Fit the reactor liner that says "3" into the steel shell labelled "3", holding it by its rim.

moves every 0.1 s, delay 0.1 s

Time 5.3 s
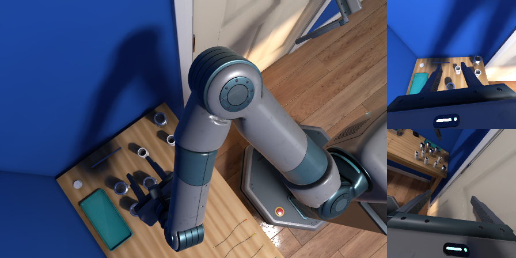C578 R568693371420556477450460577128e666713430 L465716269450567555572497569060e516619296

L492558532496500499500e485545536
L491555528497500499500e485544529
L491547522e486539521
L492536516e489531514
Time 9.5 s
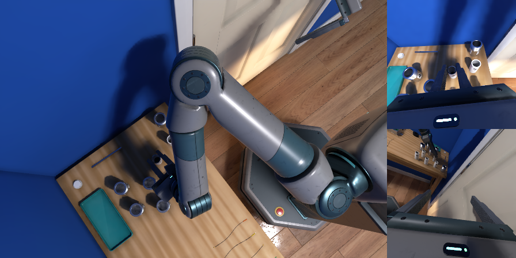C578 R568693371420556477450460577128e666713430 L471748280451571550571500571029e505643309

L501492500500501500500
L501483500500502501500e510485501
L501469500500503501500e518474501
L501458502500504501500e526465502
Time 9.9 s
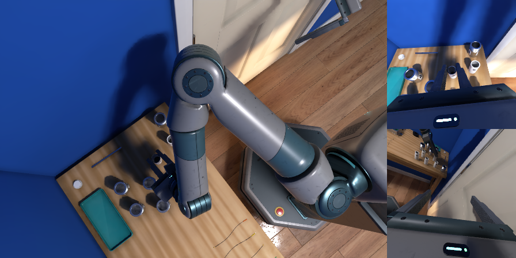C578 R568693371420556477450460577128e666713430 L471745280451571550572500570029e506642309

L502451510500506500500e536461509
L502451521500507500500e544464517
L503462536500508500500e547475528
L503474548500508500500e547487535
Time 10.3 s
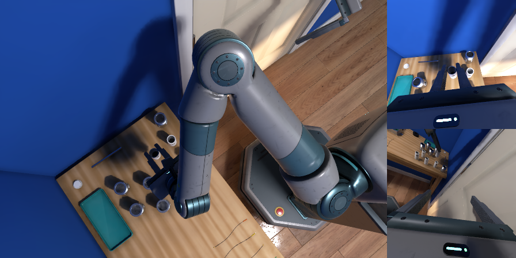C578 R568693371420556477450460577128e666713430 L471730285455571554576500565029e516629310

L504487556500508500500e544498539
L504495558500507500500e540506539
L504503555501507500500e532511535
L503509547501506500500e524515530
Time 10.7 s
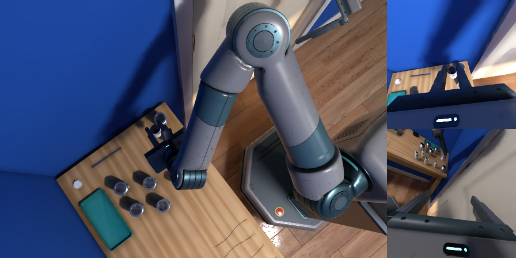C578 R568693372420556477450460577128e666713430 L473726303460572557582500558029e532626322

L503514533e512516521
L502515520501503501500e503515514
L501511508
L501506502
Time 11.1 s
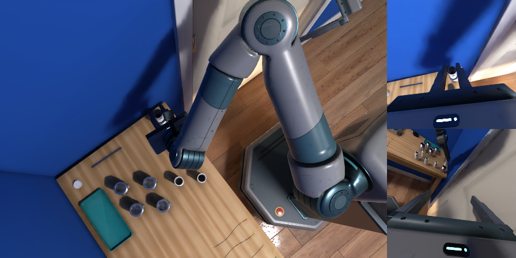C578 R568693372420556477450460577128e666713430 L474730315462571559584500554029e538631330

hold
hold
hold
L500501499499500499500
L500503499
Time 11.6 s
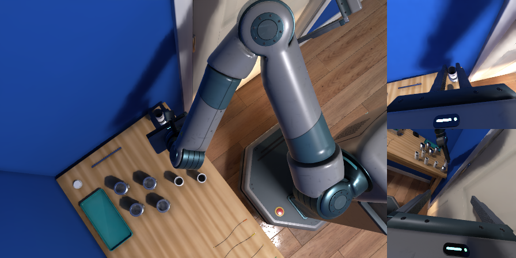C578 R568693372420556477450460577128e666713430 L474731315462571560585500553029e537632330

L500505499
L501506499
L501507499
L501509499
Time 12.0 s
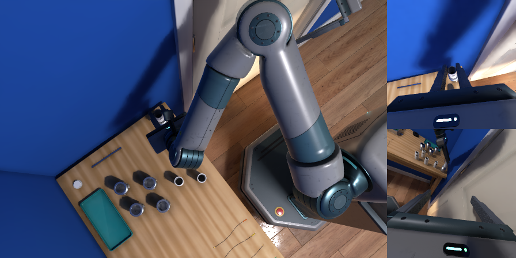C578 R568693372420556477450460577128e666713430 L474733315463572559585500553029e537634331

L500512499
L500516499
L500520499e487516502
L501522499e486517502
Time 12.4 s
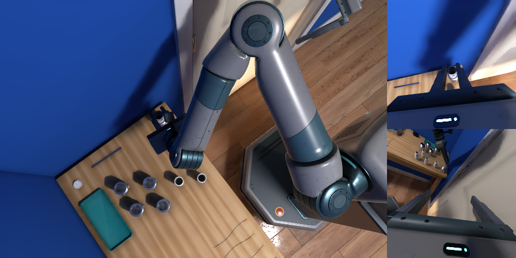C578 R568693372420556477450460577128e666713430 L474738315463572559585500553029e534637332

L501520499
L501517499
L501513499
L501509499
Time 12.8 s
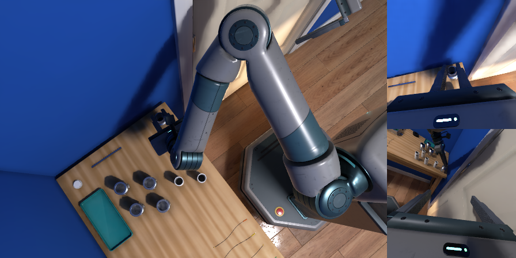C578 R568693371420556477450460577128e666713430 L474745315463572559585500553029e530642333

hold
hold
hold
L500500499500500500517
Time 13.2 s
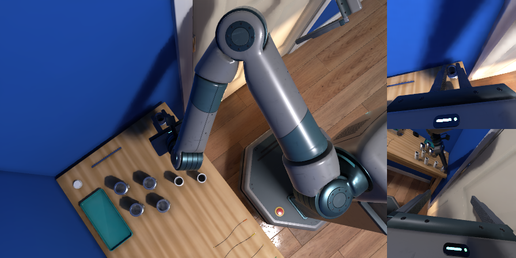C578 R568693371420556477450460577128e666713430 L474746315463571559585500553029e529645333

hold
hold
hold
L501494499500500500506
L502486498
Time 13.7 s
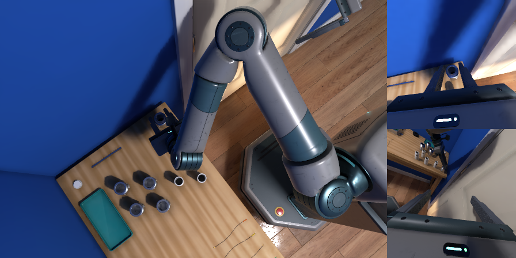C578 R568693372420556477450460577128e666713430 L474747315463572559585500553046e529645333

L505474494500500500508e511478494
L509464487e513469489
L513459480500500500508e513464484
L517458473e512465481
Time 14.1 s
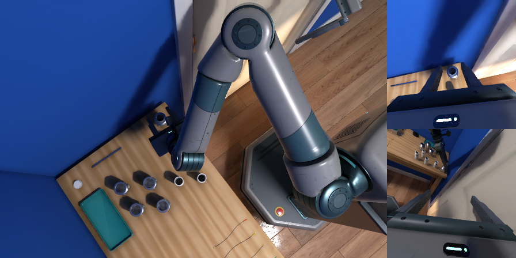C578 R568693372420556477450460577128e666713430 L474741314463572559585500553060e531639331

L518463472500500500507e510468481
L516469475
L512478482
hold
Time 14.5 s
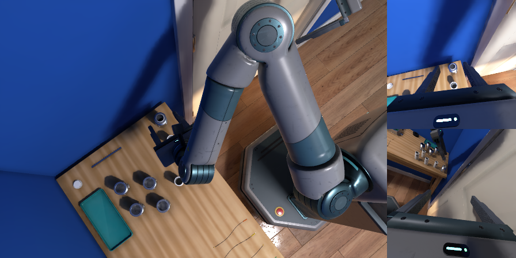C578 R568693371420556477450460577128e666713430 L480727304462571559585500553075e535627325

hold
hold
hold
L501499499
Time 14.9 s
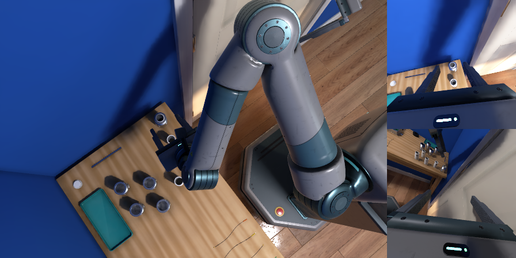C578 R568693372420556477450460577128e666713430 L482724302463572559585500553075e536624323

hold
hold
hold
hold
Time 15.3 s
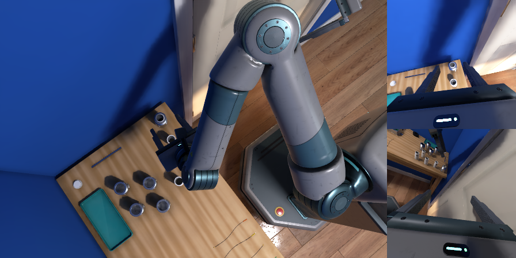C578 R568693371420556477450460577128e666713430 L482724302463572559585500553075e536624323

hold
hold
hold
hold
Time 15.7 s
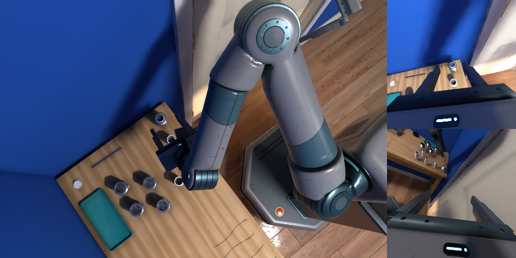C578 R568693372420556477450460577128e666713430 L482724302463572559585500553075e536624323

done
